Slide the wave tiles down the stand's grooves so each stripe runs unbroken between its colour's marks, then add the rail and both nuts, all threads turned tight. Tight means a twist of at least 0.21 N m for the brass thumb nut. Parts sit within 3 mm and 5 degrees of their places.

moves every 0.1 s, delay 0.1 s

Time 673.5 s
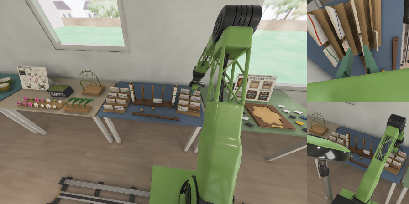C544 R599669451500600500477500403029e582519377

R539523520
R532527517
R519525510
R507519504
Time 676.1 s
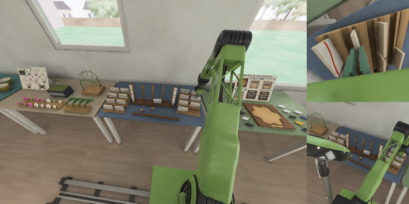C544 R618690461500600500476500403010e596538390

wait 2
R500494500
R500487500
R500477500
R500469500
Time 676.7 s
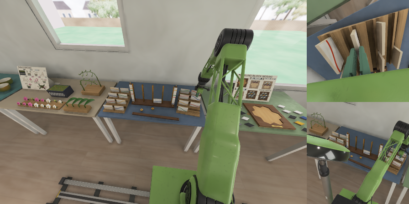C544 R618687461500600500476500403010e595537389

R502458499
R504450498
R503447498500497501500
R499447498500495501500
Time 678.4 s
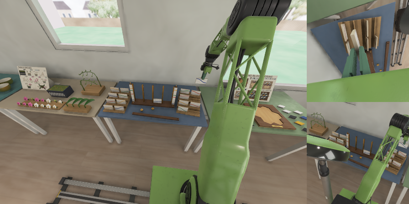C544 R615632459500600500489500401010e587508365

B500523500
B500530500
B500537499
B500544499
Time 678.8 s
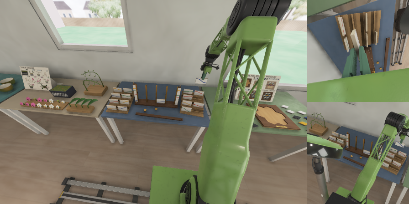C544 R615632459500600500489500401010e588509365

B500550500
B500555500
B500559499
B500562499
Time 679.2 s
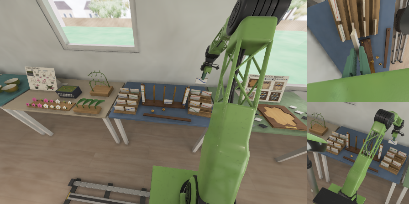C544 R615632459500600500489500401010e590508365

B500565499
B500567499
B500567500
B500567500
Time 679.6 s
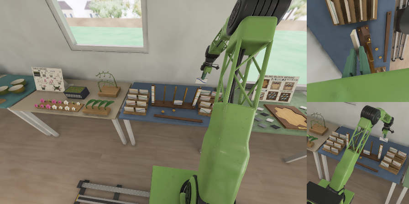C544 R615632459500600500489500401010e590508365

B500566499
B500564499
B500561499
B500557500
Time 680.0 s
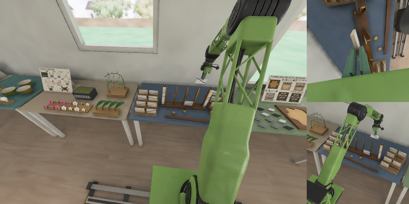C544 R615632459500600500489500401010e590508365

B500552500
B500547500
B500541499
B499534499
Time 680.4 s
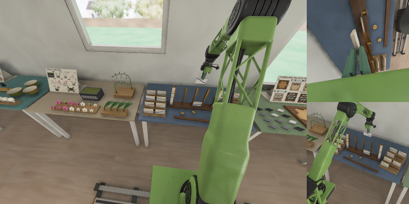C544 R615632459500600500489500401010e589508365

B499527500
B500520500
B501512500
hold
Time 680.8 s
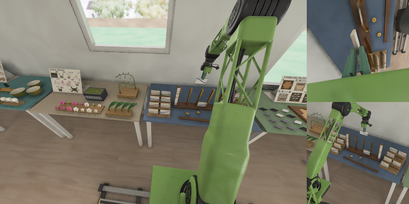C544 R615632459500600500489500401010e587508365

hold
hold
hold
hold
hold
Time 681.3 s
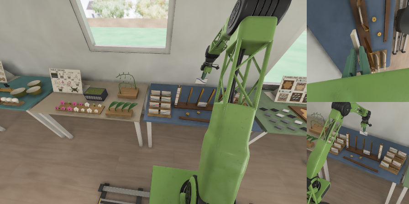C544 R615632459500600500489500401010e586508365

R497499494
R493499488
R488502480
R485508476
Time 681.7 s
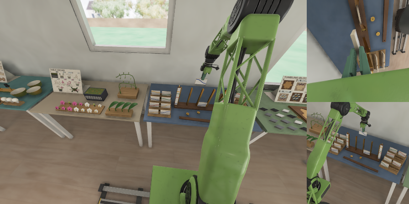C544 R613632456500600500489500401010e586507364

R489512483
R495512492
R499509498
hold
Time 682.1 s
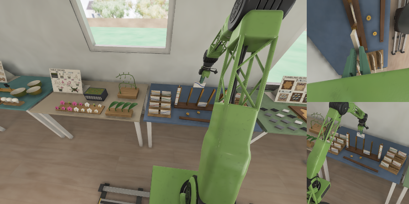C544 R609637450500600500489500401010e583504361

hold
hold
R500500500
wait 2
R499503500
R499506500
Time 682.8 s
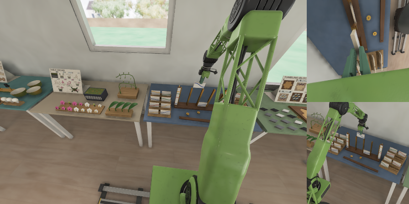C544 R609638450500600500489500401010e584504361

R499508501
R499510500
R500516500
R500524500
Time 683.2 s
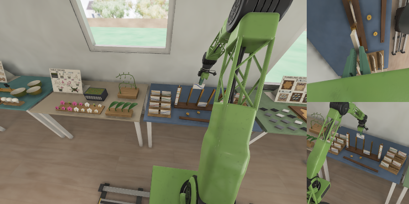C544 R609642450500600500489500401010e584506363

R500536500501500499500
R500545500503500499500
R500550501505500500500
R500552501507500500500
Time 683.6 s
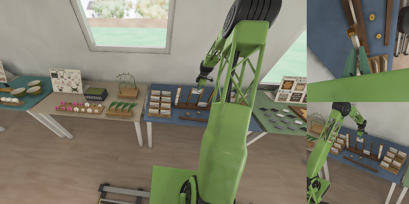C544 R609658450501600502489502401010e586512369

R500553501506500500504
R500553501
R501551501501501500500
R500549500
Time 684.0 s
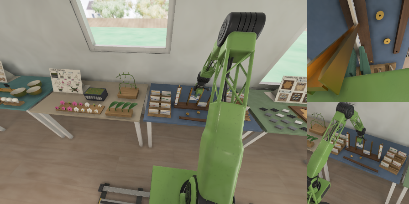C544 R609681450501600508489508401011e589522379

R500540500
R500529501
R500517501
R500510501500500500517
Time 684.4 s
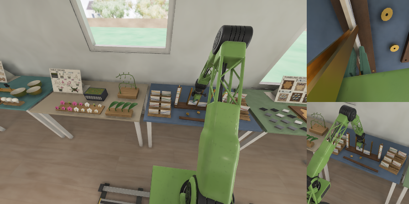C544 R609697450501600508489508401011e592534388

R500504500
R500501500
hold
hold
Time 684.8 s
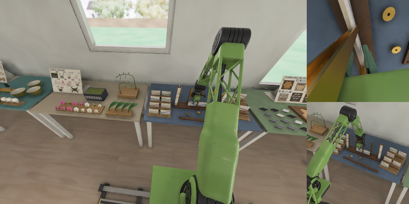C544 R609699450501600508489508401028e592536389

hold
hold
hold
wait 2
R500494500
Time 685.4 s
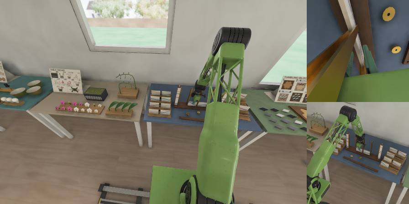C544 R609699450501600508489508401028e592536389

R500486498
R499477493
R499473486
R496470474
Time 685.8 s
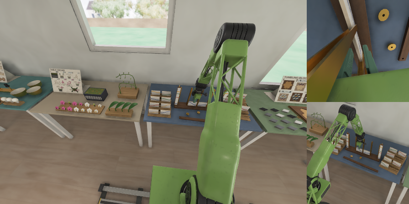C544 R608692448501600508489508401028e591531386

R492471462
R480477460
R468484464
R457491472499500500500
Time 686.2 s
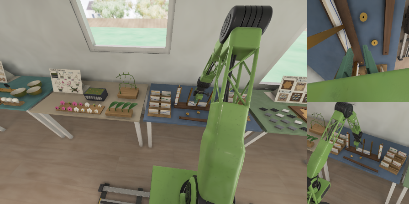C544 R602681433501600509489509401028e588518375

R450494478498500500500
R447498485497500500500
R446500490497500500500
R446501493497500501500
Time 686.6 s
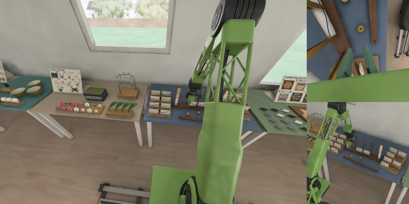C544 R581678424501600506489507401028e574511371

R445502494497499501500
R446504495497499501500
R446507496
R447511496498500500500
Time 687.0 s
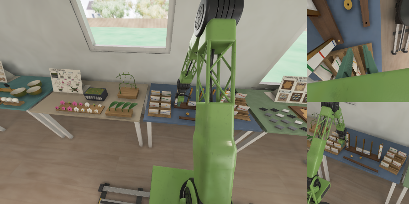C544 R557680422500600502490502401028e558511373

R448515496498500500500
R455523498
R464529498499500501500
R478526499
